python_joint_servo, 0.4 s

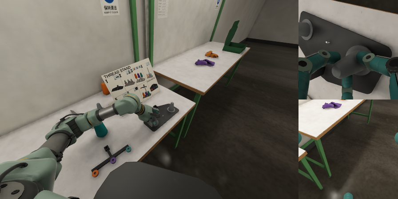R joints 52 108 -47 133 -145 40 -7, 461 -472 356, 94 -3 -34, -20 -86 -47, 142, tips 0 -82 147, 71 41 147, -71 41 147. L joints 50 38 -56 112 78 -84 100, 540 104 57, 41 -42 -81, -90 -33 -29, 30, tips 0 22 146, 19 -11 146, -21 -14 146. Torso joints 306. Base. Head 15 40. Camera 105 20 590, 74 20 -65, 26 -97 0
right.servo_j([0.915, 1.890, -0.817, 2.320, -2.530, 0.703, -0.118])
right.gripper.move(0.142)
right.move_thumb(0.000, -0.082, 0.147)
right.move_index(0.071, 0.041, 0.147)
right.move_middle(-0.071, 0.041, 0.147)
left.servo_j([0.867, 0.671, -0.979, 1.946, 1.361, -1.467, 1.738])
left.gripper.move(0.030)
left.move_thumb(0.000, 0.022, 0.146)
left.move_index(0.019, -0.011, 0.146)
left.move_middle(-0.021, -0.014, 0.146)
torso.move(0.306)
base.move(0.000, 0.000, 0.000)
head.move(0.259, 0.704)

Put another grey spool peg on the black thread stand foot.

right.servo_j([0.916, 1.892, -0.818, 2.320, -2.530, 0.701, -0.117])
left.servo_j([0.864, 0.671, -0.978, 1.945, 1.357, -1.464, 1.735])
left.gripper.move(0.052)
left.move_thumb(0.000, 0.036, 0.146)
left.move_index(0.029, -0.018, 0.146)
left.move_middle(-0.029, -0.017, 0.146)
